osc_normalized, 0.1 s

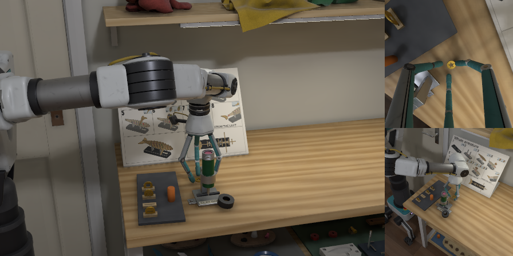R 568 43 18, 0 0 -100, 87 49 0, 37, tips 0 -24 200, 22 13 199, -21 12 200. Camera 388 -1119 639, 13 92 -37, 99 -14 -1

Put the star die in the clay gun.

[-0.001, 0.012, -0.006, 0.000, 0.000, 0.000, 0.61, 0.000, 0.014, 0.000, -0.011, -0.005, 0.000, 0.013, -0.013, 0.000]
